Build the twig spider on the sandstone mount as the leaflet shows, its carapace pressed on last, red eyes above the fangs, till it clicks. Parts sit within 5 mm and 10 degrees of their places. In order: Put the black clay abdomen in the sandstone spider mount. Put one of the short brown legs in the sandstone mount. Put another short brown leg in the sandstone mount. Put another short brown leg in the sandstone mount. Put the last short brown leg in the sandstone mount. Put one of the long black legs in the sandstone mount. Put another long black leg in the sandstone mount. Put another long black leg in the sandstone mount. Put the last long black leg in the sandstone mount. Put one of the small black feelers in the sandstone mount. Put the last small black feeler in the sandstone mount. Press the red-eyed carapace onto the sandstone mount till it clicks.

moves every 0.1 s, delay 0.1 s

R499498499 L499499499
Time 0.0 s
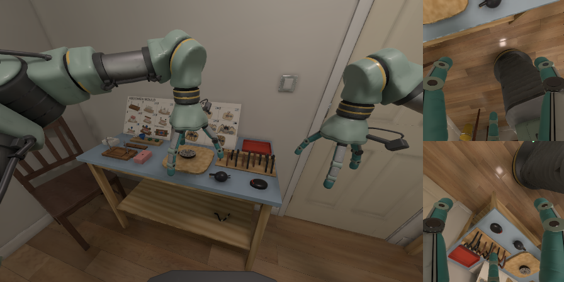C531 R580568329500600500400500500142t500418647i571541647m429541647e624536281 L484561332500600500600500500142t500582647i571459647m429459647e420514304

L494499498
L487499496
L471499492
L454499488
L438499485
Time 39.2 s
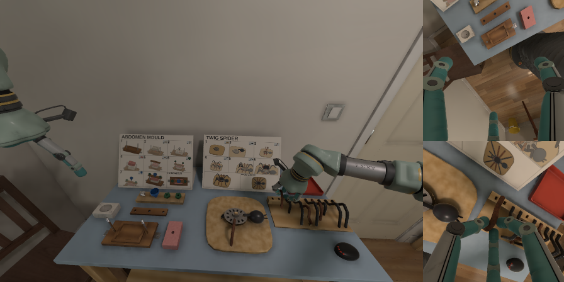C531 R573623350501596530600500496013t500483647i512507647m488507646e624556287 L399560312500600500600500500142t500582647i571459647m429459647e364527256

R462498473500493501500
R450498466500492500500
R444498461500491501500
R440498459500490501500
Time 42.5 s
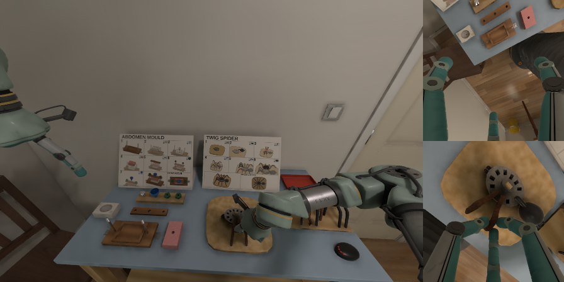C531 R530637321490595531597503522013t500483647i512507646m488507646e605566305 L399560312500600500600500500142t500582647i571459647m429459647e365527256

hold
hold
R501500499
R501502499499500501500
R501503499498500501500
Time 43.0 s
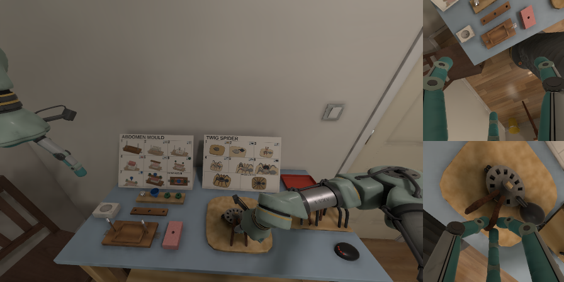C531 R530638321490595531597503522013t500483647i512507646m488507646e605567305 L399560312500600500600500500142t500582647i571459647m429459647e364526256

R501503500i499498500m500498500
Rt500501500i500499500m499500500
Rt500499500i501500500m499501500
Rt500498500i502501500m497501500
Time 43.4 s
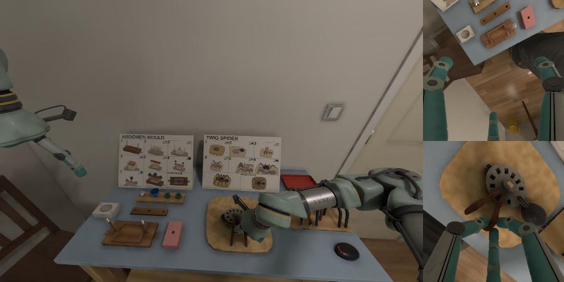C531 R530639321489595529597504522013t500483647i512507647m489507646e605567305 L399560312500600500600500500142t500582647i571459647m429459647e364526256

Rt500497500i503502500m496502501
Rt500496500i504503500m495502501
Rt500493500i508505500m492504501
Rt500495499
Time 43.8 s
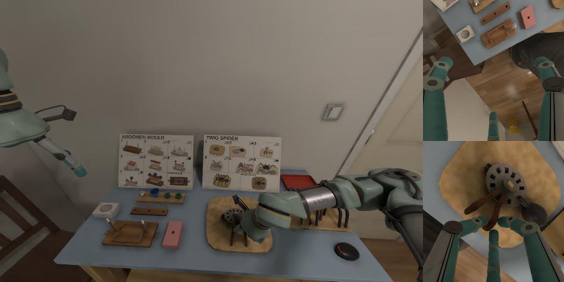C531 R530639321489595529597504522022t500479647i515509647m485509647e605568305 L399560312500600500600500500142t500582647i571459647m429459647e364527256

hold
Ri503501500
hold
R501498499
R502495499
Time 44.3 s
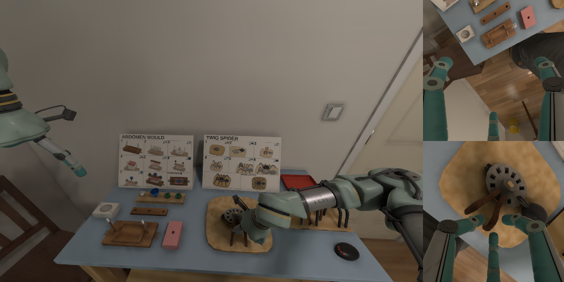C531 R530639321489595529597504522034t500475646i521513647m479512647e605568305 L399560312500600500600500500142t500582647i571459647m429459647e364526256

R503487499500501500500
R504479500t500504500i496498500m504497499
R512469503499505501500t500505500i496497500
R524464506498510501500i496497500
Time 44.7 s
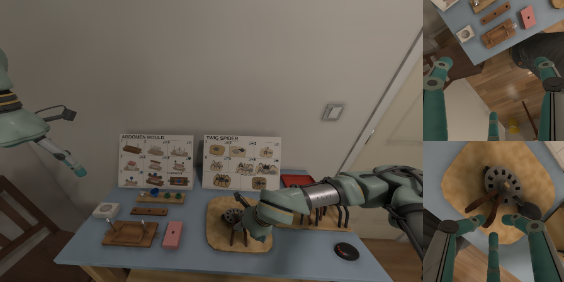C531 R531634322489595529598505521030t500476646i520512647m480511647e606565304 L399560312500600500600500500142t500582647i571459647m429459647e364527256

R544471512497518503500i497498499m504498499
R560483517497524504500t500502499i497498499
R572493520497529505500i498499499m501500499e547498452
R577497522497532506500i498499499m501500499
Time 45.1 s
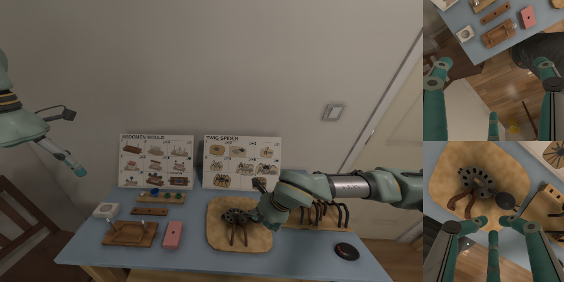C531 R547626327492596528600508499022t500480646i516509646m484509646e617560295 L399560312500600500600500500142t500582647i571459647m429459647e365527256

R579497523497533506500t500501500m501500500
R580499523498533506500
R580498523499533506500
R580498523500533507500
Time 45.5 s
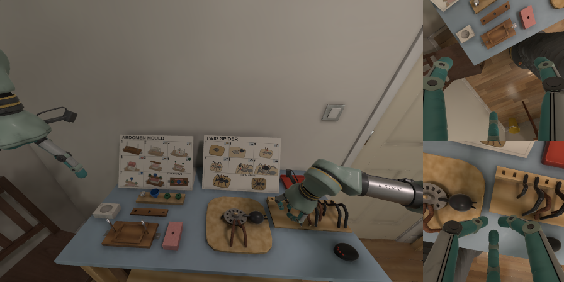C531 R574626335496596526590515460019t500481646i515509645m485509646e631561278 L399561312500600500600500500142t500582647i571459647m429459647e364527256

R580497523500533507500t500499501i502501501m498501501
R578498523501532506500
R572503521501530505500
R562508519502526505500
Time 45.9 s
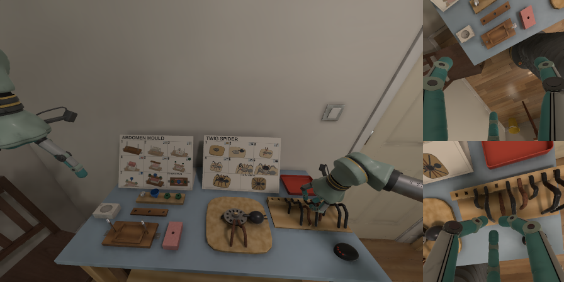C531 R602626344498596527566522428022t500480647i516509646m484510646e637562267 L399561312500600500600500500142t500582647i571459647m429459647e364527256

R546516513502519503500
R529520508502512502500
R513516503501506500500
hold
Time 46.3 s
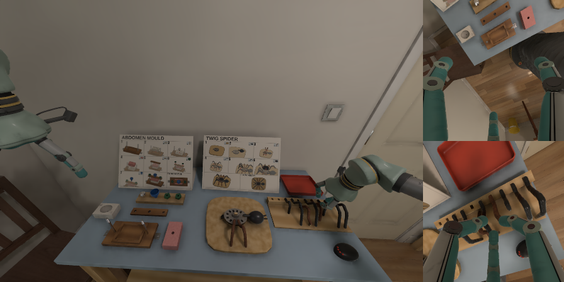C531 R618632349500596529547525416023t500480647i517509646m484510646e637565265 L399561312500600500600500500142t500582647i571459647m429459647e364527256

hold
hold
hold
hold
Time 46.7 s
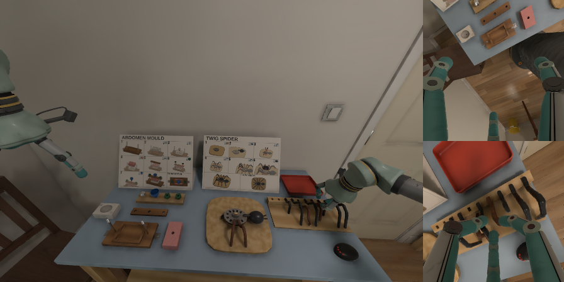C531 R618633349501596529547525415023t500480647i517509646m484510646e637566265 L399561312500600500600500500142t500582647i571459647m429459647e364527256

hold
R498498499
hold
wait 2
R500502498
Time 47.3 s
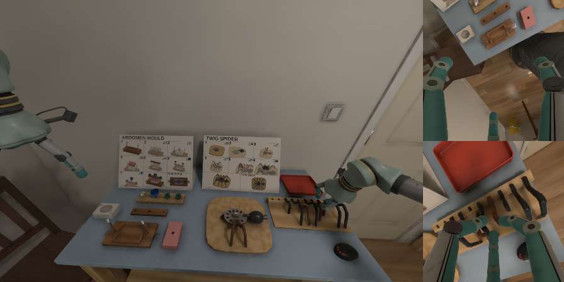C531 R618633349501596529547525415023t500480647i517509646m484510646e637566265 L399561312500600500600500500142t500582647i571459647m429459647e364527256

R500505498
R500511498
R500514498
R500516498e498502505
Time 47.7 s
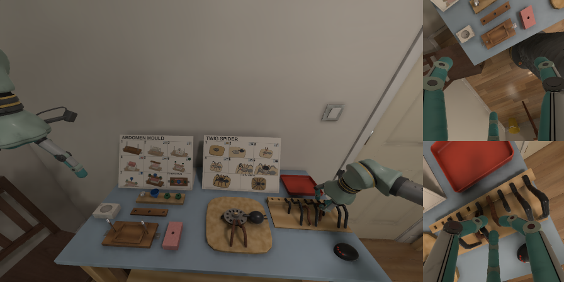C531 R618636349501596529547525415023t500480647i517509646m484510646e637566265 L399561312500600500600500500142t500582647i571459647m429459647e364527256

R500515499e498503504
R500511499e498501505
R500507499e498504504
R500503499
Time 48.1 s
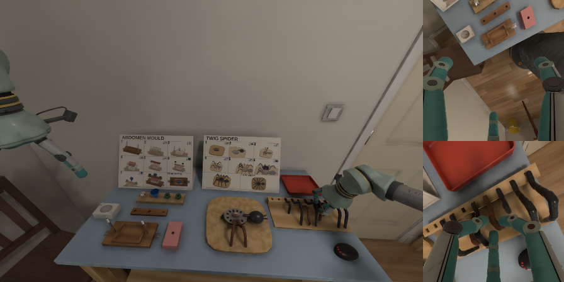C531 R618641349501596529547525415023t500480647i517509646m484510646e637567266 L399561312500600500600500500142t500582647i571459647m429459647e364527256

hold
hold
hold
Rt500504500i497499500m503498500
Rt500505500i496498500m504497500
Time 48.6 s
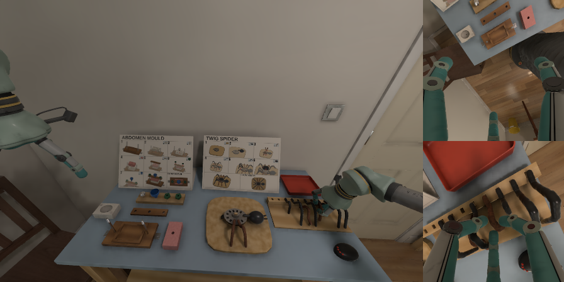C531 R618642349501596529547525415022t500480647i517509646m484510646e637568266 L399561312500600500600500500142t500582647i571459647m429459647e364527256

Rt500505500
Rt500505500i499499500m504497500
Rt500502499i498498499m503499499
Ri496498498
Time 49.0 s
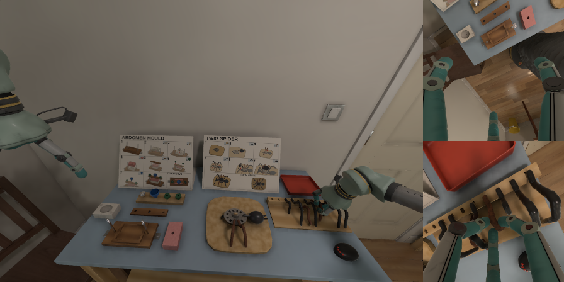C531 R618642349501596529547525415015t500486647i515509647m487507647e637568266 L399561312500600500600500500142t500582647i571459647m429459647e364527256

Ri496498498
R500496499t500501499i497498499
R499492499
R499487499
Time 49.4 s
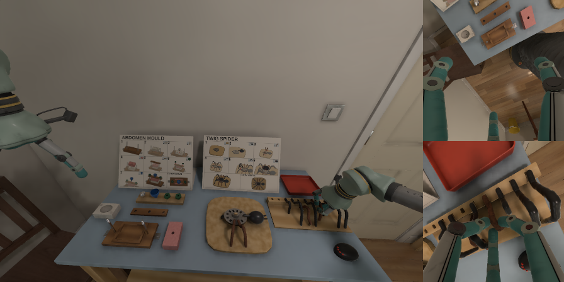C531 R618642349501596529547525415014t500486646i515509647m488506646e637568266 L399561312500600500600500500142t500582647i571459647m429459647e364527256

R499481499
R500471499
R500461499
R500461499500501500500
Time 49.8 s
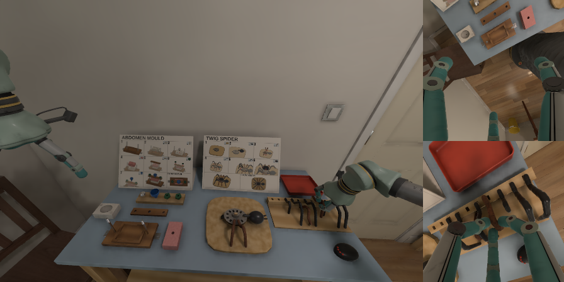C531 R618634349501596529547525415014t500486646i515509647m488506646e637566265 L399561312500600500600500500142t500582647i571459647m429459647e364527256

R500468499
R500481499
hold
hold
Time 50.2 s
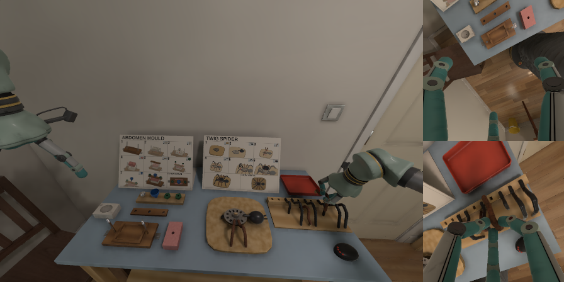C531 R618625349501596529546525415014t500486646i515509647m488506646e638563264 L399561312500600500600500500142t500582647i571459647m429459647e364527256

hold
R494489500500504500500
R487481501500510500500
R474482503500521500500
R462491504500531499500
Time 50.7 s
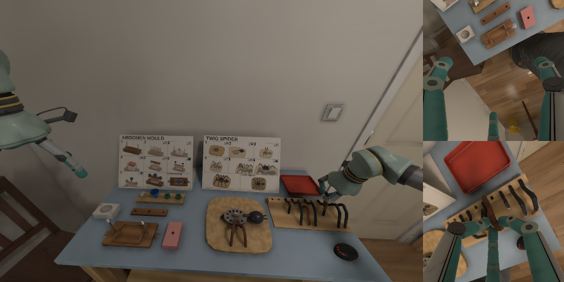C531 R616622349502596529542525413014t500486646i515509647m488506646e637562265 L399561312500600500600500500142t500582647i571459647m429459647e364527256

R452498506500539499500
R448500507500544499500e472496549
R446501507500546500500
R446500507500547500500
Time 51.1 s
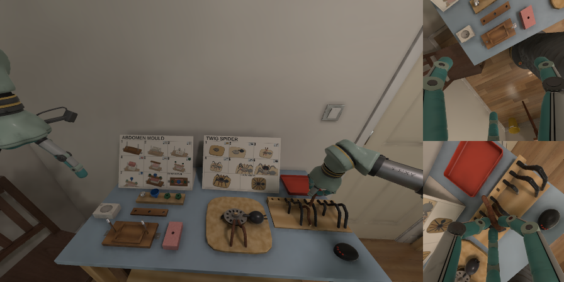C531 R602620351515596525503525403014t500486646i515509647m488506646e631561277 L399561312500600500600500500142t500582647i571459647m429459647e364527257

R446501507500547500500
R446501508499547500500
R446501508499546500500
R446501508499546500500
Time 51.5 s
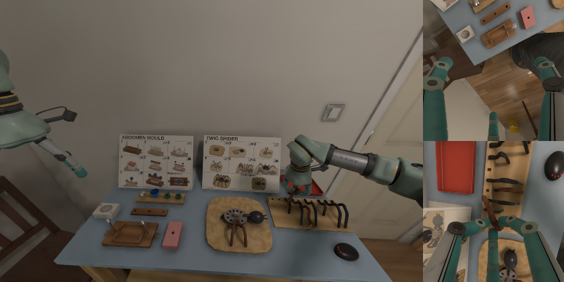C531 R583620353526596513450525417014t500486646i515509647m488506646e617560295 L399561312500600500600500500142t500582647i571459647m429459647e364527256

R447501507500546500500
R447501507500546501500e446504535
R448501507500546501500e448503529
R448501507500546501500
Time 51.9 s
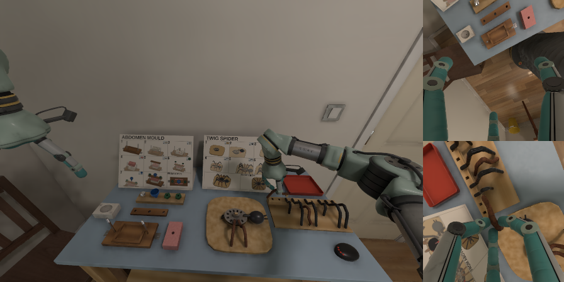C531 R564621356528596496413524456014t500486646i515509647m488506646e599561309 L399561312500600500600500500142t500582647i571459647m429459647e364527256

R448501507501547501500e449505522
R448501507501547501500
R449501507501546501500
R450501507500546501500
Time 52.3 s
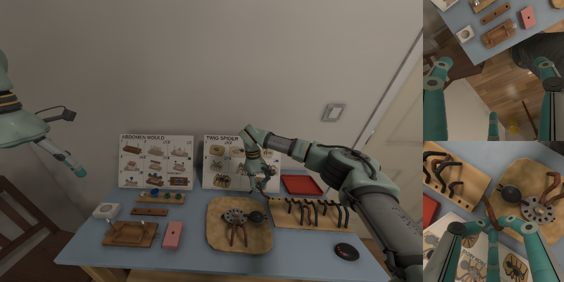C531 R546621358521596482403523510014t500486646i515509647m488506646e581562316 L399560312500600500600500500142t500582647i571459647m429459647e364527256

R452503506500544501500e456511509
R456506505500540501500
R466516504501531501500
R478527502501521501500
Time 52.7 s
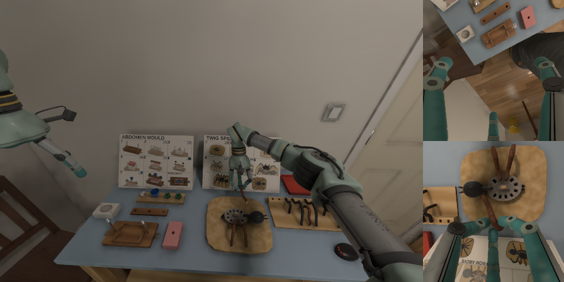C531 R528623360508596473422523558014t500486646i515509647m488506646e567566320 L399561312500600500600500500142t500582647i571459647m429459647e365527256

R490529500501512500500
R497524499
R500514499
hold
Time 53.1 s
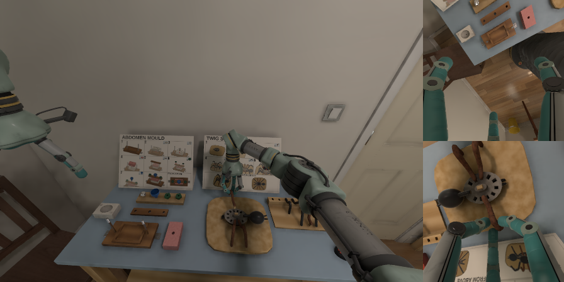C531 R521633361503596473435522573014t500486646i515509647m488506646e562574320 L400561312500600500600500500142t500582647i571459647m429459647e365527256

hold
hold
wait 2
R503498498
hold
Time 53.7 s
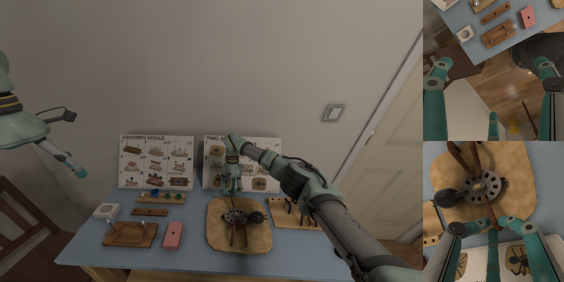C531 R521635361503596473435522573014t500486646i515509647m488506646e562575319 L400561312500600500600500500142t500582647i571459647m429459647e364527256

R503499498
R502499498
hold
hold
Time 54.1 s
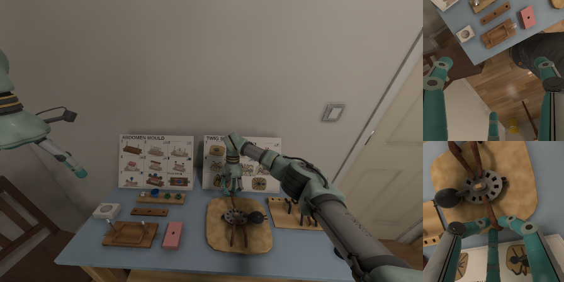C531 R522635361503596473435522573014t500486646i515509647m488506646e562575319 L400561312500600500600500500142t500582647i571459647m429459647e364527256

R500500498499500501500
R500501498499501502500
R499502498
R500502499499500501500
R501504499
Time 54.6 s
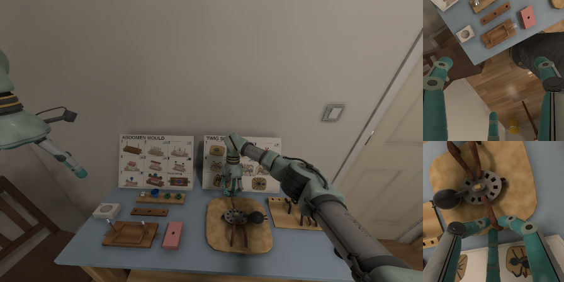C531 R522635361501596472435522573014t500486646i515509647m488506646e562576319 L400561312500600500600500500142t500582647i571459647m429459647e364527256

R501505499
R501506498
R500505498
hold
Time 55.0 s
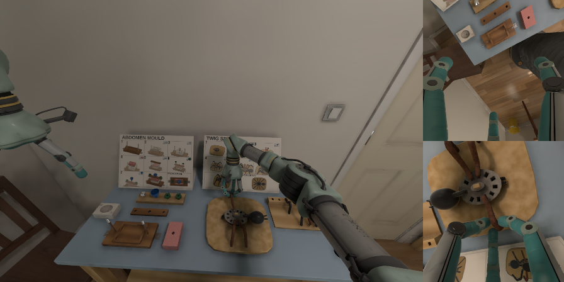C531 R522637361501596471435523573014t500486646i515509647m488506646e561577319 L400561312500600500600500500142t500582647i571459647m429459647e364527256

hold
hold
R501500498501500501500
R501502498501500502500
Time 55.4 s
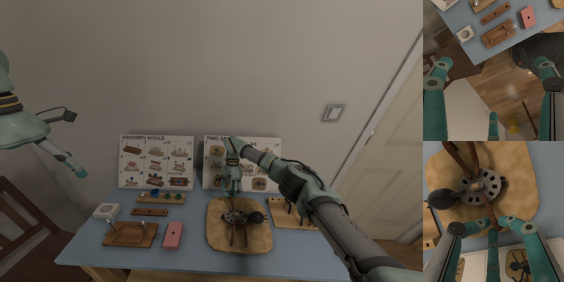C531 R521638361501596471435522573014t500486646i515509647m488506646e561577319 L400561312500600500600500500142t500582647i571459647m429459647e364527256

R502503498501499502500
R502503498501499502500m501500499
Rt500498500i499500499m499502500
Rt500493500i503502499m494505500
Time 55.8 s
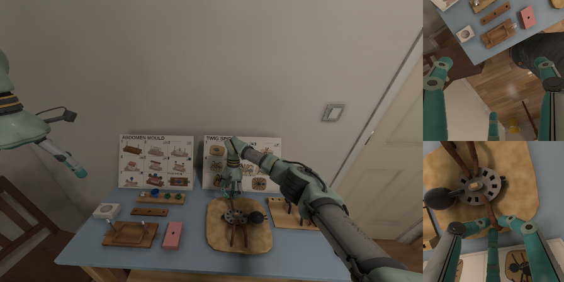C531 R521640361499596472434520572014t500486646i515508647m488506646e562579319 L400561312500600500600500500142t500582647i571459647m429459647e364527256

Rt500490501i506504500m491507501
Ri506504500m491506501
hold
Rt500498500m498501500
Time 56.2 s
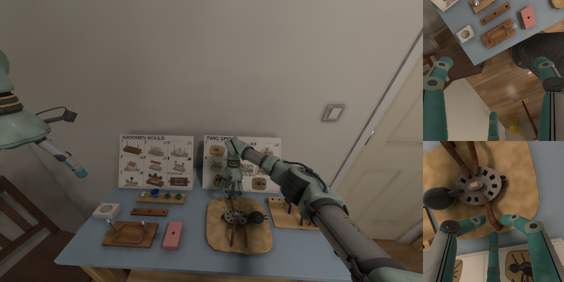C531 R521640361499596473434520572031t500476647i520512647m480512647e563579319 L399561312500600500600500500142t500582647i571459647m429459647e364527256

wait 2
R502497499
R502494499
R502486499
R503478498500498500500
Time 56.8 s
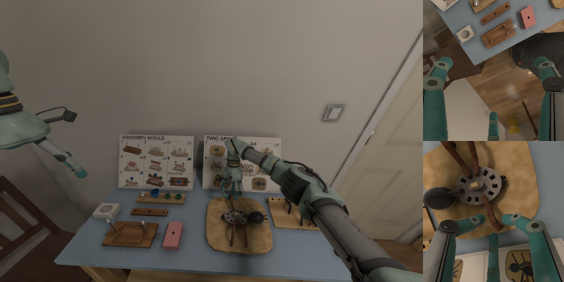C531 R522639361499596473434520572034t500475647i522512647m479513646e563579319 L400561312500600500600500500142t500582647i571459647m429459647e364527256

R510469497500491500500
R519465494500482500500t500504500i496498500m503498500
R534473492500469499500t500505500m504497500
R546486490500458499500t500505500i496498500
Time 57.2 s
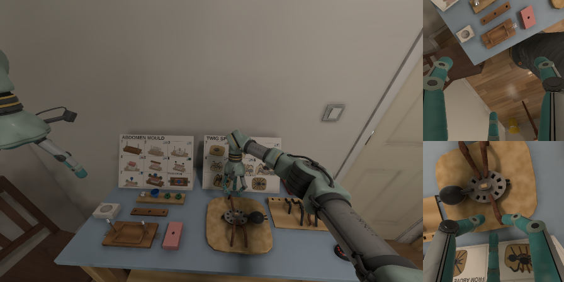C531 R524631360502596473427520566033t500476647i521512647m479512646e566572319 L400561312500600500600500500142t500582647i571459647m429459647e365527256

R554497488499450498500t500502499i497498499m503498499
R557500487499446498500t500501500i498499500m501499500
R559501487500445498500m501500500
R559501486500444499500
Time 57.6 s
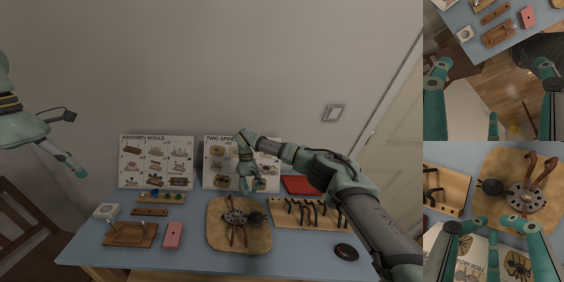C531 R542628358517596478404521517023t500480646i517510646m483510646e579565317 L400561312500600500600500500142t500582647i571459647m429459647e364527256

R560502486501444499500
R559502486501444499500
R560502486501444499500e557493465
R560501486501444499500e559497458
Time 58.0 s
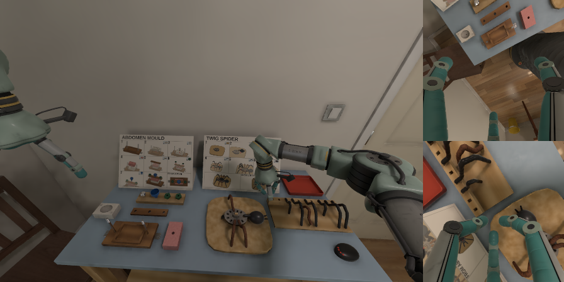C531 R563628354528596496415523453023t500480647i517510647m483510646e598560309 L399561312500600500600500500142t500582647i571459647m429459647e364527256

R560502486501444499500e559498451
R560501486502444500500
R561502486502444500500
R561502486501445501500
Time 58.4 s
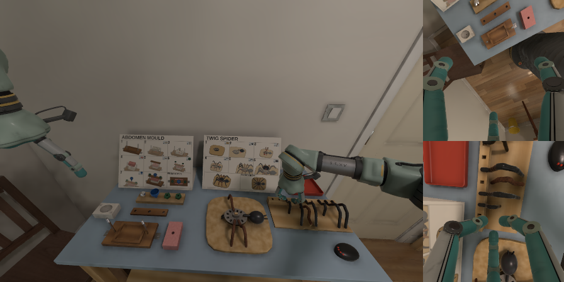C531 R584629350524596516464525410023t500480647i517510647m483510646e619558293 L399561312500600500600500500142t500582647i571459647m429459647e364527256

R558501487501447500500
R553501489502452501500
R540500492502462501500
R527500494501474500500
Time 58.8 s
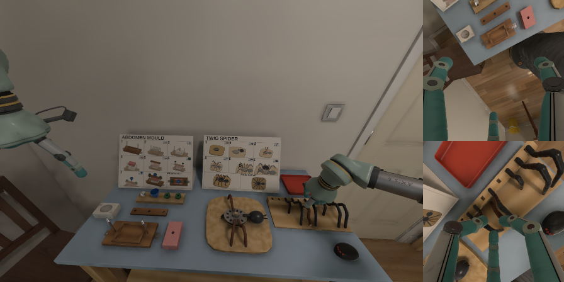C531 R603630347509595529525526407023t500480647i517510647m483510646e635560271 L399560312500600500600500500142t500582647i571459647m429459647e364527256

R514499497501486500500
hold
hold
hold
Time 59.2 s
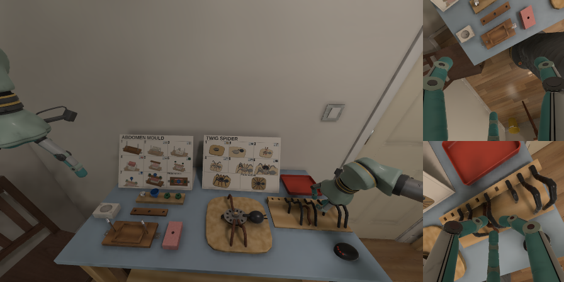C531 R611630346501595531546527415023t500480647i517510647m483510646e638561264 L399561312500600500600500500142t500582647i571459647m429459647e364527257

hold
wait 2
R498499499
hold
hold
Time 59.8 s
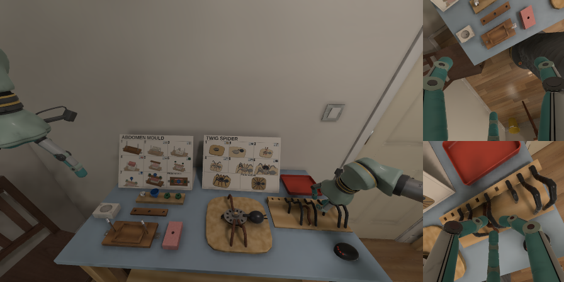C531 R610630346501595531546527415023t500480647i517510647m483510646e638561264 L399561312500600500600500500142t500582647i571459647m429459647e364527256

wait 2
R498502499
R496507500500499499500
R494513500
R494517500499499499500
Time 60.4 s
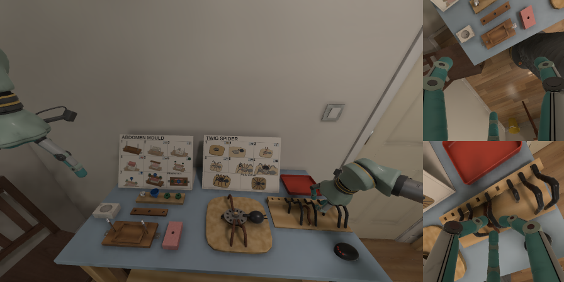C531 R610631346501595531546527415023t500480647i517510647m483510646e638561264 L399561312500600500600500500142t500582647i571459647m429459647e364527256

R496516500
R500512499
R503507499
R505503498
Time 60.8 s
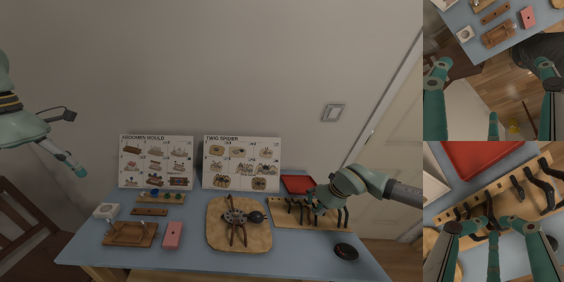C531 R608637346502595530547526416023t500480647i517510647m483510646e637563266 L399561312500600500600500500142t500582647i571459647m429459647e364527256

R504501498
hold
R501499499
hold
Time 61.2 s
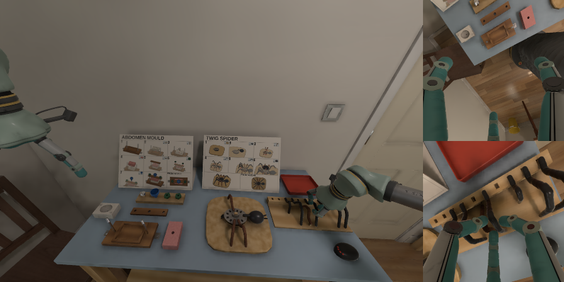C531 R610639346501595530547526416023t500480647i517510647m483510646e637563266 L399560312500600500600500500142t500582647i571459647m429459647e364527256

Rt500505500i496497500m504498500
hold
Rt500505500i496497500m504498500
Rt500501500i500500499m504497500
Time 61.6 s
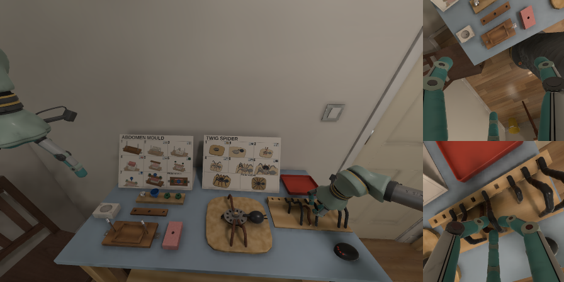C531 R610639346501595530547526416018t500484647i515508647m485509647e637563266 L399561312500600500600500500142t500582647i571459647m429459647e364527256

Ri500500499m504497500
Rt500499500m505497500
Rm505498500
Rt500501499m502500499
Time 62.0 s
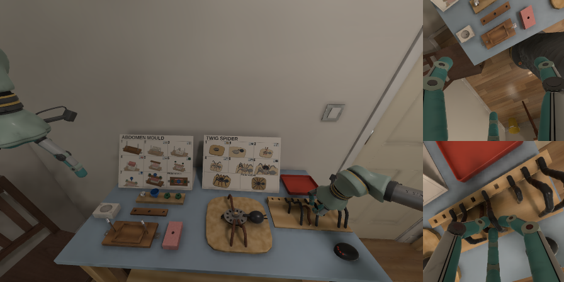C531 R610639346501595530547526416015t500484647i516509647m488506647e637563266 L399561312500600500600500500142t500582647i571459647m429459647e364527256

Rt500504499i496498499m504499498
hold
Ri496498498
hold
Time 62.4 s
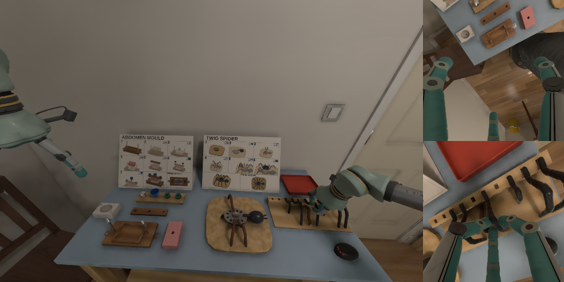C531 R610639346501595530547526416012t500487646i516509647m490505647e637563266 L399561312500600500600500500142t500582647i571459647m429459647e364527256

R500497499t500501499
R500494499
R500488499
R500482499
